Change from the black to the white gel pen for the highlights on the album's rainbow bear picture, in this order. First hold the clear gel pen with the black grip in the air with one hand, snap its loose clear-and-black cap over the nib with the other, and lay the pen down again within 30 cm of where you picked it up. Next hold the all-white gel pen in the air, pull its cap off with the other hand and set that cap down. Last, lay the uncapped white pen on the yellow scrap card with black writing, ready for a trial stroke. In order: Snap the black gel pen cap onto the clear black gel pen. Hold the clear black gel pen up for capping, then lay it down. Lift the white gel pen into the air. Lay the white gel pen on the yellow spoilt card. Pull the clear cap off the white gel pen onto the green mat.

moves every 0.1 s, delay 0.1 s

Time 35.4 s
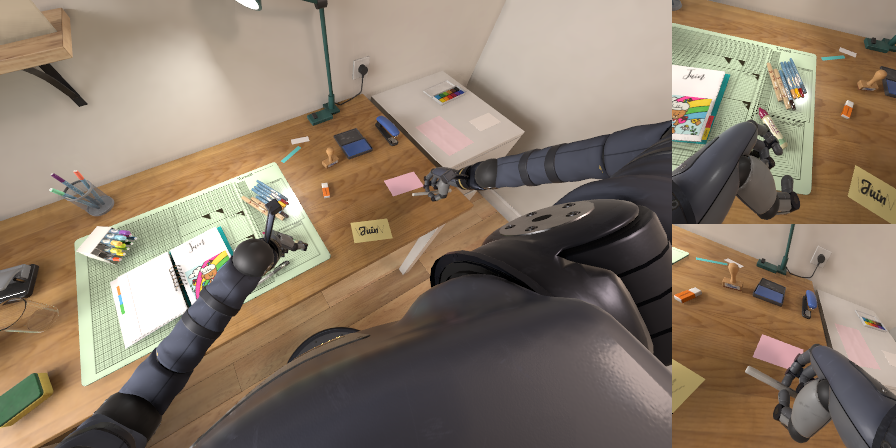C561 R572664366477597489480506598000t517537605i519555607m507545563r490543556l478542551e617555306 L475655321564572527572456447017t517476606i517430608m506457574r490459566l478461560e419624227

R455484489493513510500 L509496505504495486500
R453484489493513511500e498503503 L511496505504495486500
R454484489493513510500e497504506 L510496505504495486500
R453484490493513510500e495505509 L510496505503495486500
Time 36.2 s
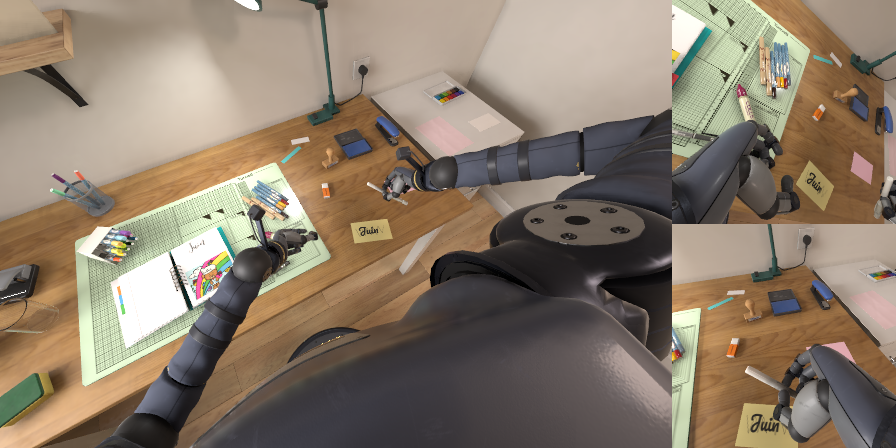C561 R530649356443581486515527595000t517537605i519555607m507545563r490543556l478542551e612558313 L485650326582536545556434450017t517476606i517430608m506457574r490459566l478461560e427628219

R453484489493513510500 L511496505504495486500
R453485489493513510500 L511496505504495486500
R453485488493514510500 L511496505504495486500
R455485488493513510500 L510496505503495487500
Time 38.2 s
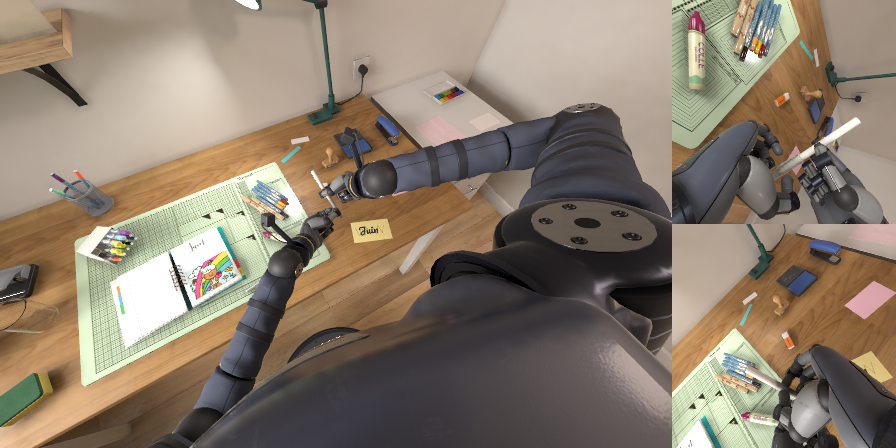C561 R491636347420560498537552577000t517537605i519555607m507545563r490543556l478542551e595570326 L501643340578494562535422448017t517476606i517430608m506457574r490459566l478461560e447631222

R500500500
hold
Lt500496500i500504500
Lt501495500i501505500
Li501505500
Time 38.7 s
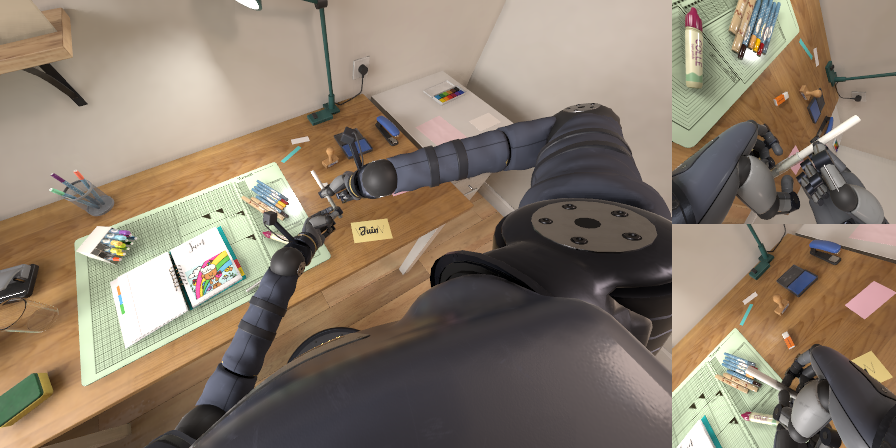C561 R491636347420560498537552577000t517537605i519555607m507545563r490543556l478542551e595570326 L501643340578494562535422448016t517475606i517431608m506457574r490459566l478461560e447631222

Li501505500
Li500505500
Lt500499500i500505500
Lt500497500i501505500
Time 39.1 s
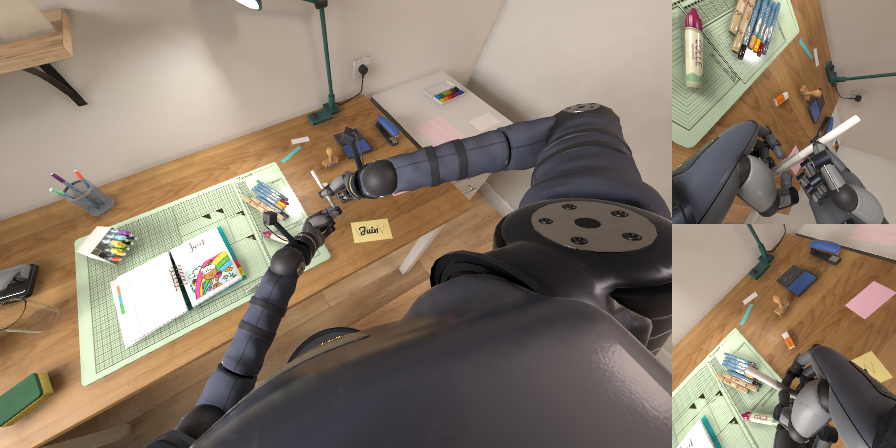C561 R491636347420560498537552577000t517537605i519555607m507545563r490543556l478542551e595570326 L501643340578494562535422448009t518471606i518437608m506457574r490459566l478461560e447631222

Lt500496500i501505500
Lt500496500i501505500
Lt500501500i500501499
Lt500494496i501507495m500500499r500500498l500499499
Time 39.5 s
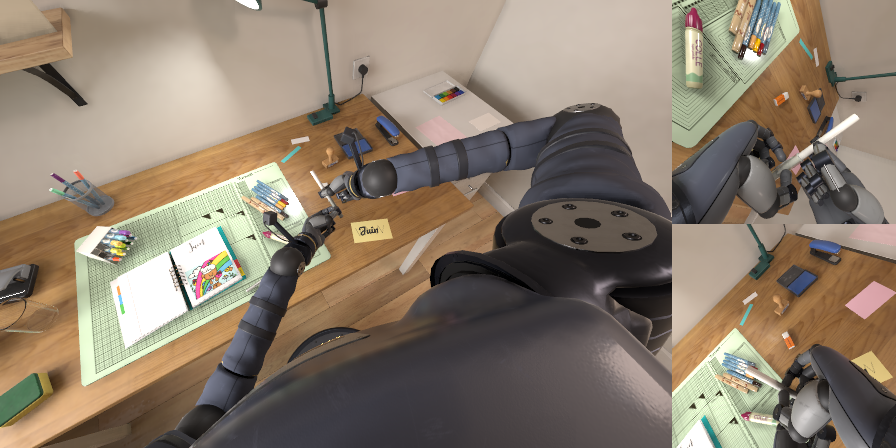C561 R491636347420560498537552577000t518537605i519555607m507545563r490543556l478542551e595570326 L501643340578494562535422448004t518468607i519442609m506457574r490459566l478461560e447631222

Lt501487493i502513491m500500497r500500497l501500497
Lt502482490i503516489l501499497
Li503517489m500500497r500500497
Lt501482490i502518488m500500497r500500497l501499497
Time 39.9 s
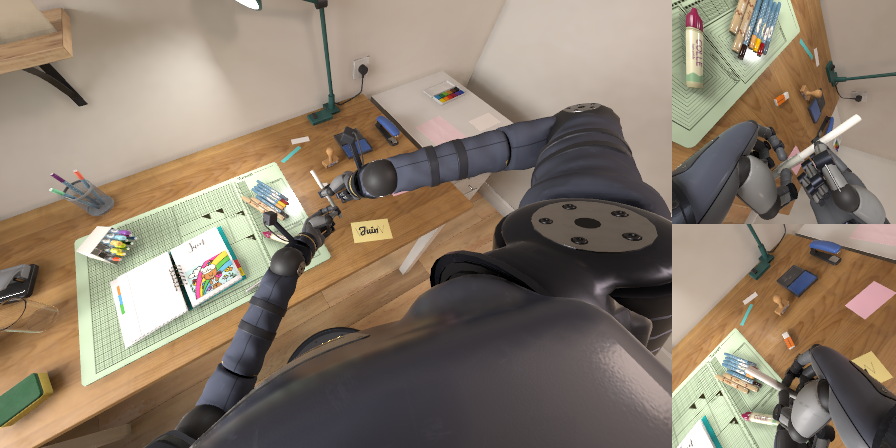C561 R491635347420560498537552577000t518537605i519555607m507545563r490543556l478542551e595570326 L501643340578494562535422448003t519468606i520441608m506456571r490459563l479461557e447631222

Li503519488m500500497
Lm500500497r500500497
Lm500500497r500500497l500500498
hold
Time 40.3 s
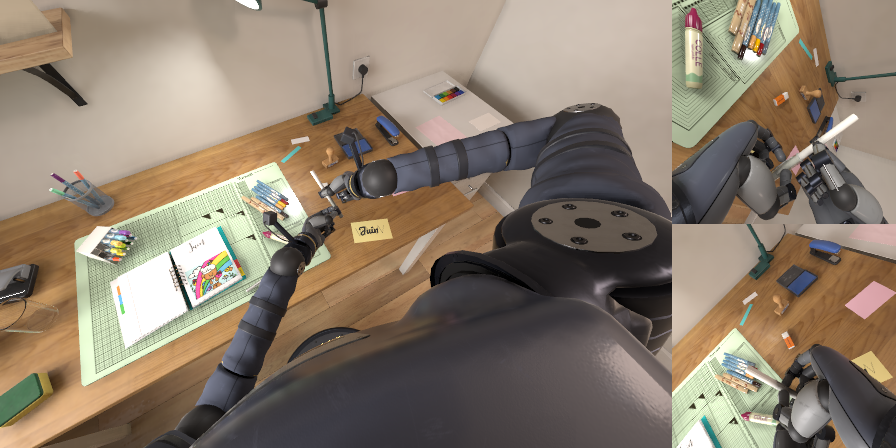C561 R491636347420560498537552577000t518537605i519555607m507545563r490543556l478542551e595570326 L501642340578494562535422448004t517468607i518441609m506456567r490459560l479460554e447631222

Lm500500497r500499497l500500498
hold
hold
L503503497m500499498r499499499l500499499
L505506494
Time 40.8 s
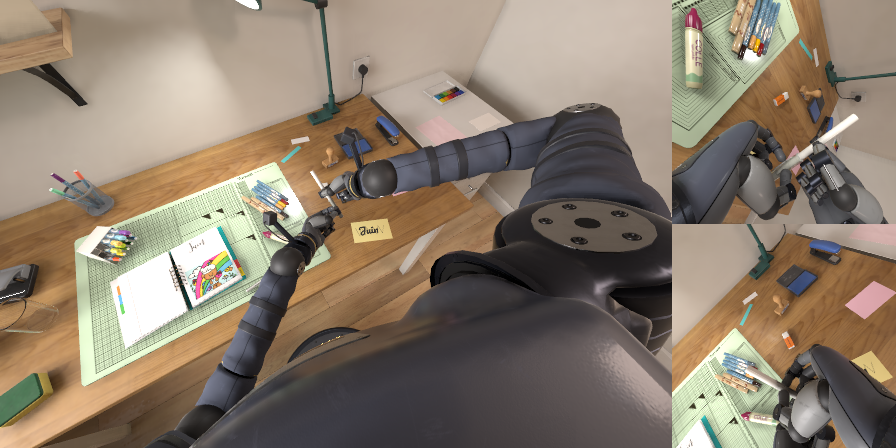C561 R491636347420560498537552577000t517537605i519555607m507545563r490543556l478542551e595570326 L501643340578494563535422448004t517468607i518441609m506456564r490458557l479460552e448631221

L508509492500500500500
L509510491
R500500500500501500500 L512513488e502501492
L515517484e502501489
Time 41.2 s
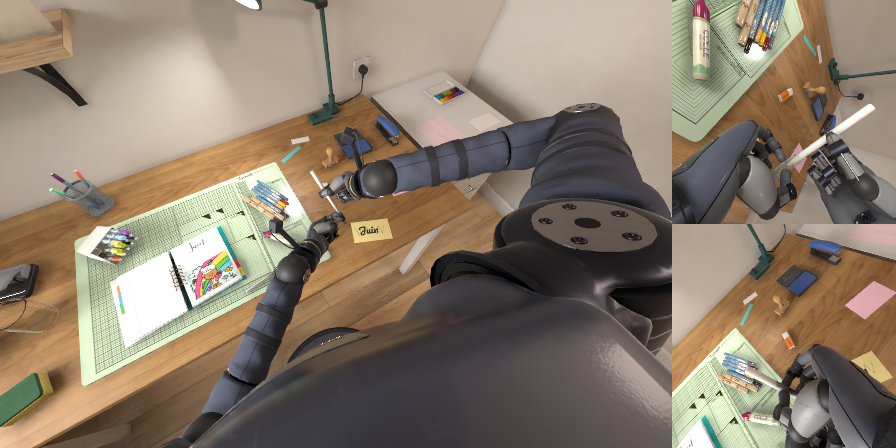C561 R491636347420560498537552577000t517537605i519555607m507545563r490543556l478542551e595570326 L505647336578494563536422448004t518468607i518441609m506455563r490458557l478459551e450631218

R500500499500500500500 L515518483e507501487
L513514486e507501489
L508508491e503500495
L503503497e500500498
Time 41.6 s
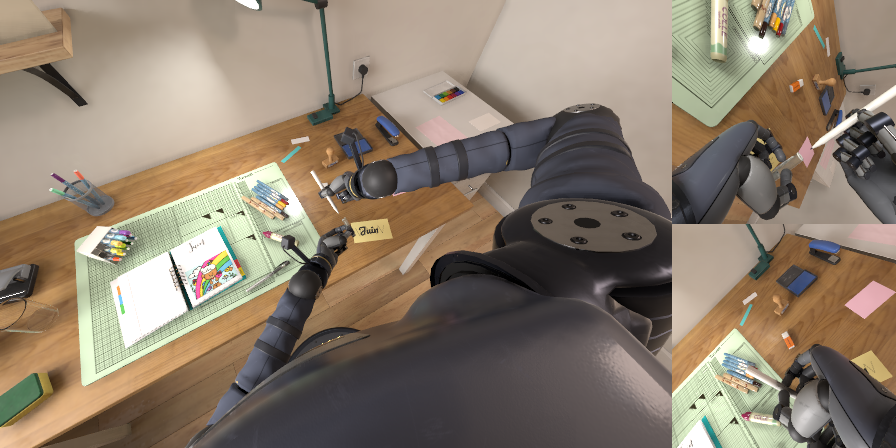C561 R491636347420560498537552577000t517537605i519555607m507545563r490543556l478542551e595570326 L510653331578494563536422448004t518468607i518441609m506455563r490458557l478459551e452632214

hold
hold
hold
hold
R506500502501499498500 L492501502499501504500
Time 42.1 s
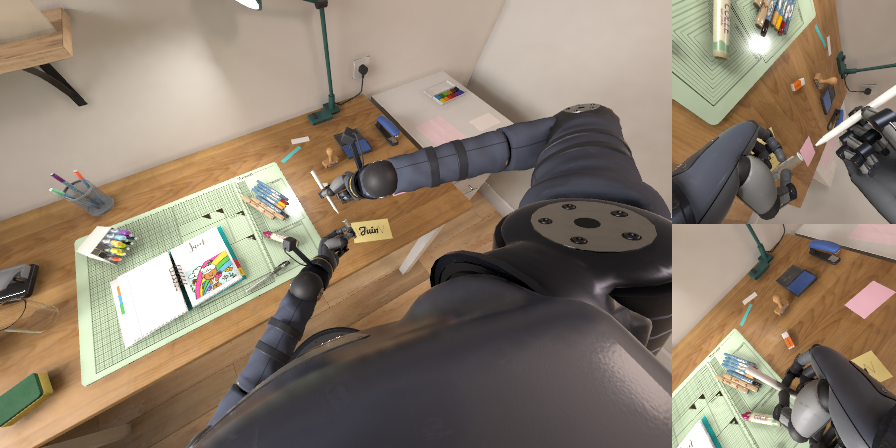C561 R491636347420560498537552577000t517537605i519555607m507545563r490543556l478542551e595570326 L511653330578494563535422448004t518468607i518441609m506455563r490458557l478459551e452632214

R512502503503497496500 L483502505497502508500
R518503504504496494500 L474504507495503512500
R523504504505495493500 L470505508493504515500
R527504505506494492500 L468504509493504516500
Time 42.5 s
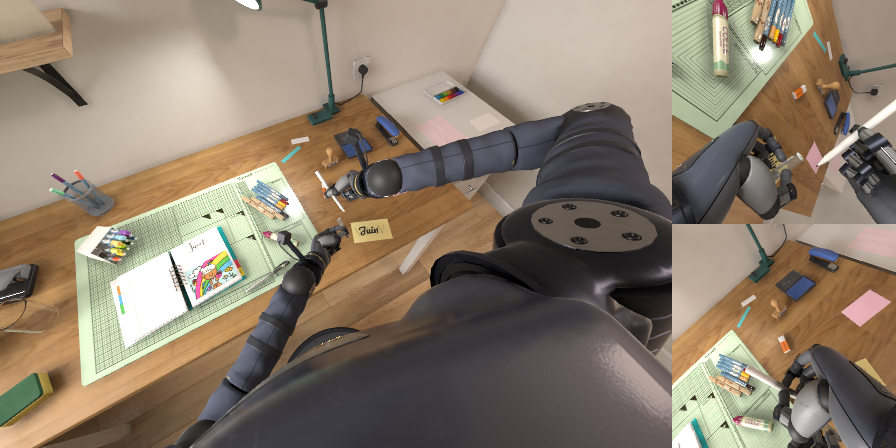C561 R497637349424565498537546581000t517537605i519555607m507545563r490543556l478542551e599567324 L503655332580507560544425451004t518468607i518441609m506455563r490458557l478459551e443631218

R529505505507494491500 L468504510493504516500e470493522
R528505505507494491500t504515493i504484489 L468505510493505517500
R527505505507493491500 L467505510493505517500
R525506504507493491500 L468505510492504516500
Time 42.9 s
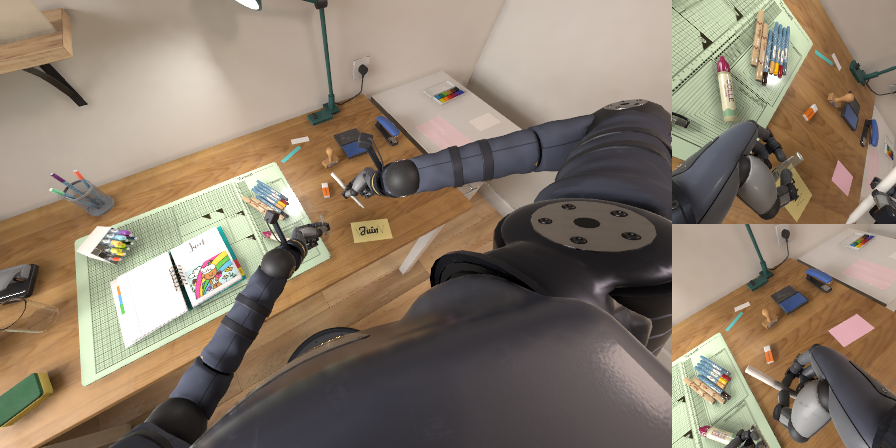C561 R509639351433574498534533588000t518536605i519555607m507545563r490543556l478542551e606563319 L489658336579533553558433455004t518468607i518441609m506455563r490458557l478459551e431628227

R524507502507494490500 L468505510492504516500
R522507501506494490500 L468505510493505517500
R521508501506494491500 L468505510493505517500
R519509500507494491500 L468505510493504517500
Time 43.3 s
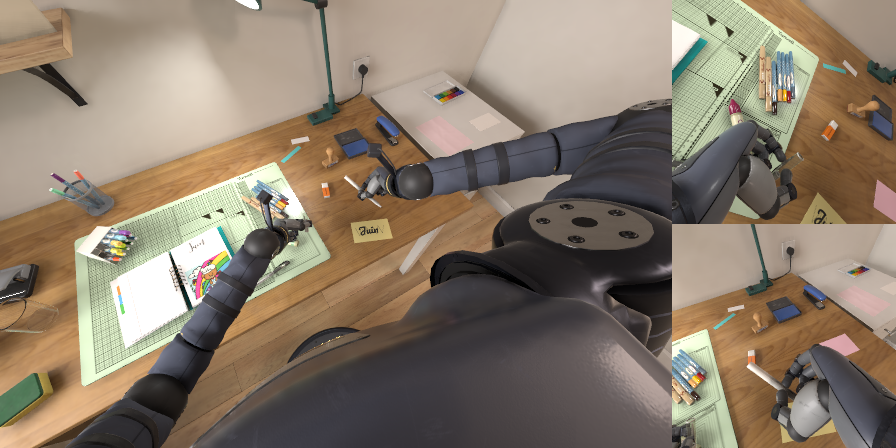C561 R519642352444583500529520594000t520536606i519554606m507545563r490543556l478542551e609561315 L475661340571556543571443457004t518468607i518441609m506455563r490458557l478459551e424623236

R517509499507494491500 L469506510493504517500e486485522
R515509497507494491500t501516491 L469506510493504516500
R514510496507493491500 L468505510492504516500
R512511496506493491500 L469505510492505517500
